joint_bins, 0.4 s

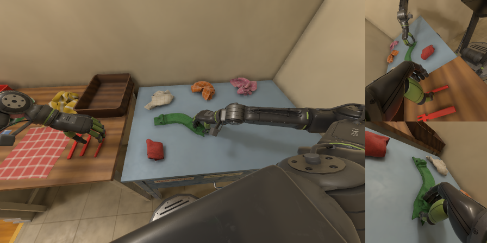R joints 39 77 -65 126 42 -39 38, 402 -250 841, 7 5 -100, 89 44 9, 33, tips 15 23 124, 21 71 125, 4 71 125, -12 72 122, -28 73 109. L joints 76 53 -77 89 116 -79 -71, 455 212 933, -1 1 -100, 22 97 0, 44, tips 15 -17 124, 21 -76 126, 4 -76 125, -13 -77 122, -28 -79 109. Torso joints 412. Base. Head -22 52. Camera 92 -29 1374, 57 -23 -79, -37 -93 0

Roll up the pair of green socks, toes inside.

127 127 128 127 126 129 129 89 128 128 128 128 128 128 128 128 128 128 128 128 128 128 128 128 128 128 128 128 128 128 118 128 128 128 128 128 128 128 128 128 128 128 128 128 128 128 128 128 128 128 128 128
